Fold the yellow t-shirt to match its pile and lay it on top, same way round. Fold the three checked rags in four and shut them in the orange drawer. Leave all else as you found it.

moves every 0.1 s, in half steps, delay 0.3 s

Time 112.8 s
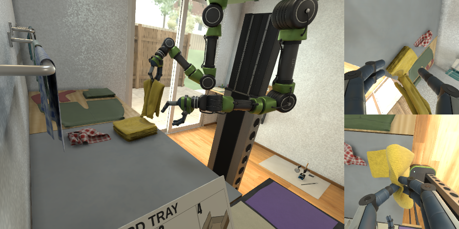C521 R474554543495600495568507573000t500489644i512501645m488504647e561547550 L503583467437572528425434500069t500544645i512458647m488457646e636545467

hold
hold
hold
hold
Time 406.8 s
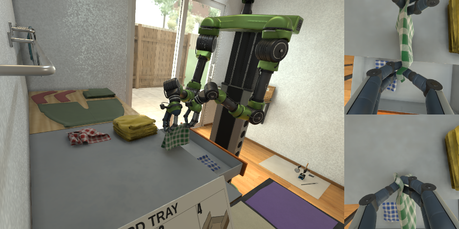C521 R505603472483597481441506581000t500488644i512504647m488504647e543579570 L534603493477594476441506580000t500507642i512495646m488494646e635582514

R550504541493500500500 L550504541494500501500
R550504541493500500500 L552504542493500500500
R552504542492500502500 L552504542494500501500
R552504542493500503500 L552504542494500501500
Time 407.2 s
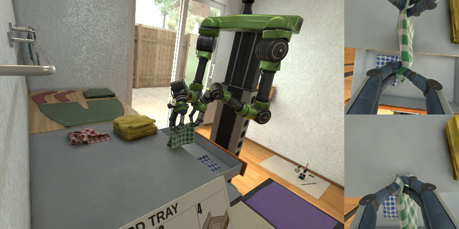C521 R514604478482596478442508581000t500488644i512504647m488504647e549581580 L542604499476593473441508581000t500507642i512495646m488494646e647581515

R552504542493500503500 L552502542494500501500
R551506539493500503500 L552504542494500501500
R550506541493500503500 L550504541494502501500
R548508540492500502500 L548506540493502500500
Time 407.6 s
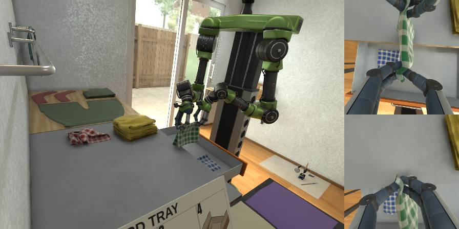C521 R522604485481595474441511580000t500488644i512504647m488504647e554583590 L550605506475592470441511580000t500507642i512495646m488494646e658578513

R543518534491502499500 L543516534491502499500
R533530526488502497500 L535530527490500496500
R527540521487502494500 L529540521489500495500
R524544518487500494500 L523544519487500494500
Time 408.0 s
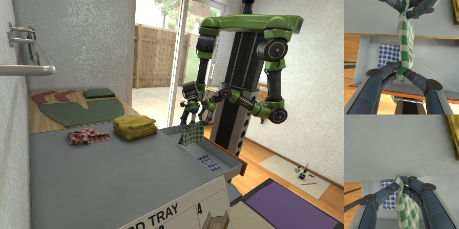C521 R530605491480593470441513580000t500488644i512504647m488504647e558582601 L559605512475591466441514580000t500507642i512495646m488494646e666575508

R523546517486500496500 L523544519487500494500
R523548517486500496500 L523546517488500493500
R516550512489500495500 L516548512490500494500
R507552507490500496500 L509550508494500494500
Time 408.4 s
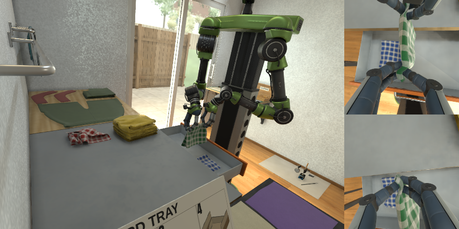C521 R535612494482591464442520579000t500488644i512504647m488504646e561581610 L563612515477589460442520579000t500507642i512495646m488494646e668574501

R502556504493500496500 L502552504496500495500
R499556502493500496500 L501554503496500495500
R499554502 L499554502496500495500
R499554502495502497500 L501554503496500495500
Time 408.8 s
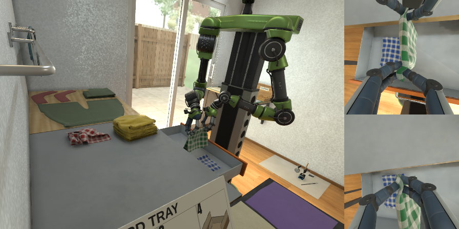C521 R538620496484589458443526578000t500488644i512504647m488504646e563580615 L566620517480587455443527577000t500507642i512495646m488494646e667574498

R499554502495502497500 L501554503496500495500
R499552502495500497500 L501552503496500495500
R500536500 L499536502
R500520500 L499520502
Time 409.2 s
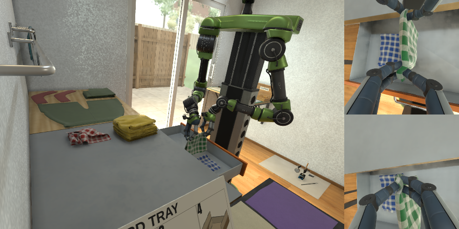C521 R538629496486588456444530577000t500488644i512504647m488504646e563580616 L566629517483587453443530577000t500507642i512495646m488494646e665574498

R500506500498500499500
hold
hold
hold
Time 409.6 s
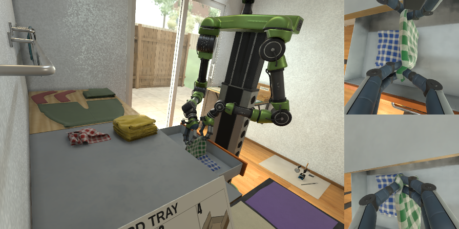C521 R538635496487588454444532576000t500488644i512504647m488504646e564580616 L566635517485586452444532576000t500507642i512495646m488494646e664575498

hold
R500504500498500499500 L499504502498500499500
R501510503497500498500 L498510503497500498500
R500514504495500497500 L497514505496500495500
R500514507495500497500 L495516508496500495500
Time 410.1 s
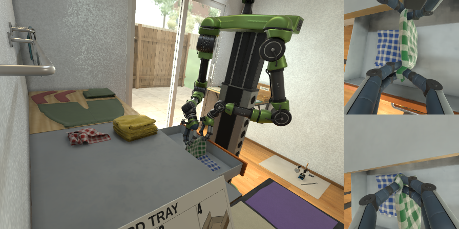C521 R538635496487588454444532576000t500488644i512504647m488504646e564580616 L566635517484586452444532576000t500507642i512495646m488494646e664575498

R496514510495500497500 L493514512496500495500
R491512514496500495500 L490510515495500497500
R489510517496498495500 L489508517495500497500
R487508518496498495500 L488508519495500497500
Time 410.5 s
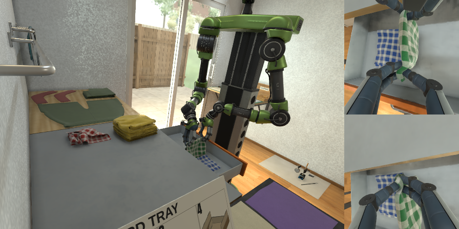C521 R538637497489587452445535576000t500488644i512504647m488504646e565580617 L565637518486586450445535575000t500507642i512495646m488494646e661576499

R488508519496498495500 L486508519495500497500
R487508518496500495500 L488510519495500497500
R488510519496500495500 L487510520495500497500
R489512517495500497500 L488512519495500497500
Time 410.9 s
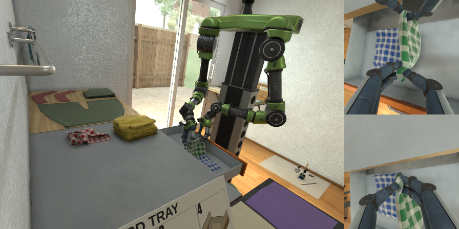C521 R536639500492586449445538574000t500488644i512504647m488504646e567579617 L563639520488584448445538574000t500507642i512495646m488494646e656578499

R489514517495500497500 L487512518495500497500
R489514517495500497500 L489512517496500495500
R488514516495500497500 L489512517
R488514516495500497500 L489514517495500497500
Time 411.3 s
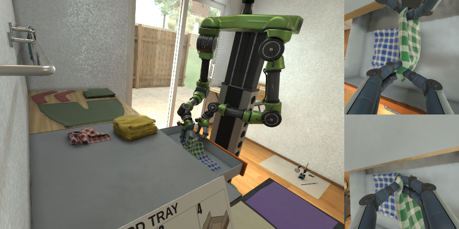C521 R534641502494585447446542573000t500488644i512504647m488504646e569579617 L561641523490583445446542573000t500507642i512495646m488494646e651579500

R487516518495500497500 L488516519495500497500
R487518518496500495500 L488518519496500495500
R487518518496500495500 L488518519496500495500
R487518518495500497500 L488518519
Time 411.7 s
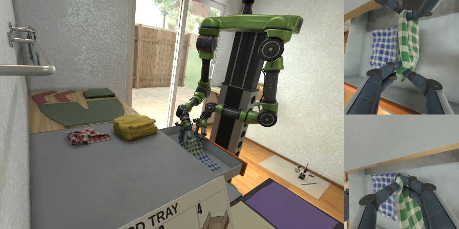C521 R532643505496583445447545572000t500488644i512504647m488504646e571579616 L559643526492582443447545572000t500507642i512495646m488494646e647581502

R487518518495500497500 L487518520496500495500
R487520520495500497500 L487518520
R488520519495500497500 L486518519496500495500
R488520519495500497500 L487518518496500495500
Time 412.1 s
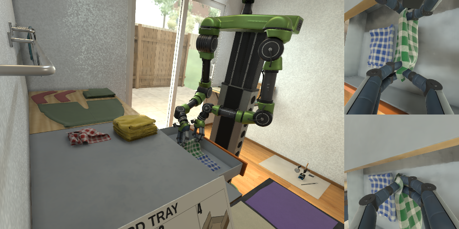C521 R529646508498582442448548570000t500488644i512504647m488504646e573579615 L557646529494580441448548571000t500507642i512495646m488494646e642582505

R488518516495502497500 L487518518496500495500
R489516517495500497500 L489516517
R490514515495500497500 L489516517497500498500
R490516515495500497500 L490516515495500497500
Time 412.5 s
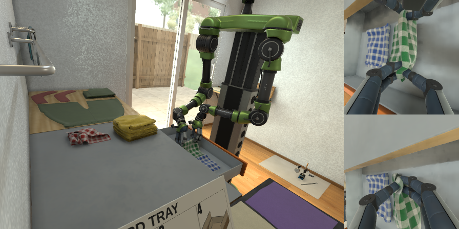C521 R527650511500580440449551569000t500488644i512504647m488504646e574579612 L555650532496579439449551569000t500507642i512495646m488494646e636582508

R489516514 L489516517495500497500
R488516516496500495500 L490516515495500497500
R489516514 L489514517495500497500
R490516515495500497500 L491514514
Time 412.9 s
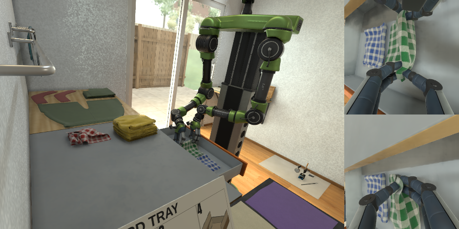C521 R526652514501578438450554567000t500488644i512504647m488504646e575579610 L553652534498578437450554568000t500507642i512495646m488494646e632583511

L494510510497500498500
L499506506
R499500502
hold
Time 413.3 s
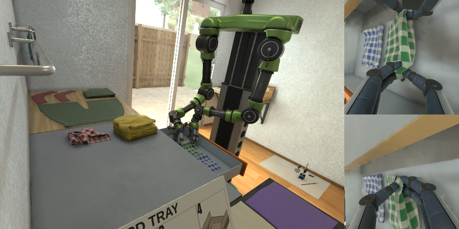C521 R524655516503576436451557566000t500488644i512504647m488504646e574580608 L551655537499576435451557566000t500507642i512495646m488494646e628583513

hold
hold
hold
hold
R501502498
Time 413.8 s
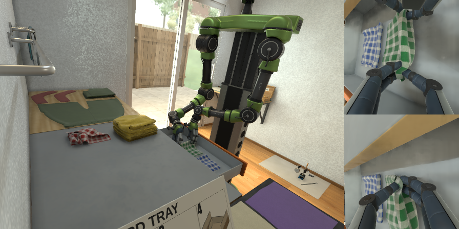C521 R523655517503576435451557566000t500488644i512504647m488504646e574580607 L551656537500575434451557566000t500507642i512495646m488494646e628583514

L500500500
hold
R501500498
L502500501
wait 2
R497500505503500502500 L499500506503500502500
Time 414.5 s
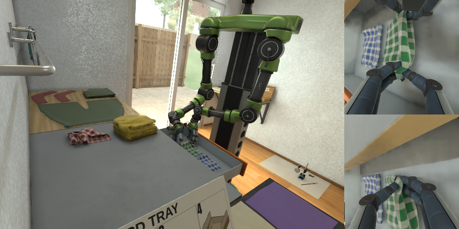C521 R523656516503576435451557566000t500488644i512504647m488504646e574580607 L551656537500575434451557566000t500507642i512495646m488494646e628583514

R494500510505500503500 L494500510505500503500
R490500515507500504500 L491500514507500504500
R489500517507500504500 L490500515508500505500
R489500517508500505500 L492500516508500505500
R489500517508500505500 L492500516508500505500
R490500515508500505500 L490500515506500506500
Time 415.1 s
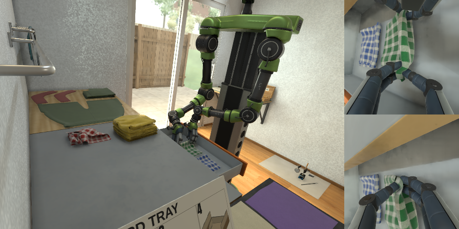C521 R522656518501578437450555567000t500488644i512504647m488504646e575580607 L549656539498577436450555568000t500507642i512495646m488494646e627583514

R490498515507500504500 L490500515506500506500
R494498510
L499500506503500502500
R499500502
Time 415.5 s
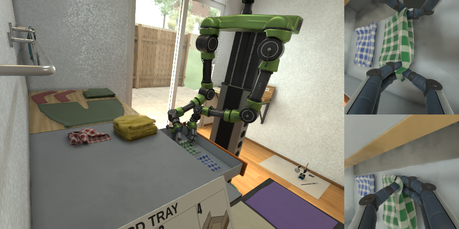C521 R520656521499581441449550570000t500488644i512504647m488504646e576580607 L548656542496580440449550570000t500507642i512495646m488494646e627583514

hold
hold
hold
Rt500527485i500480488m500479488 Lt500479487i500521488m500519489
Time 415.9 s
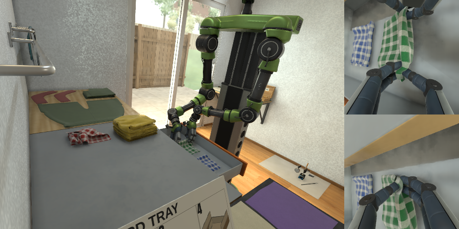C521 R519656522499582442448549570000t500488644i512504647m488504646e576580607 L547656543495581441448548571000t500507642i512495646m488494646e627583514

Rt500513494i500494495m500494495 Lt500493496i500506495m500506496
Rt500495499i500511499m500512499 Lt500510502i500489499m500490500
Rt500489501i500517500m500518500 Lt500516503i500483500m500485501
Rt500486502i500518501m500519501 Lt500519504i500482501m500483501
Ri500512501m500512501 Lt500512502i500488501m500489501
Rt500496501i500505501m500504501 Lt500504500i500496500m500496500
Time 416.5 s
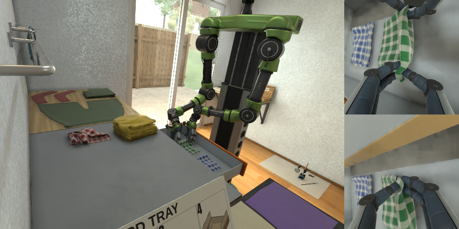C521 R519656522499582442448549570009t500486644i512511645m488511645e576580607 L547656543495581441448548571008t500513643i512488645m488488646e627583514

hold
Rt500501500i500499500m500499500 Lt500499500i500501500
hold
hold
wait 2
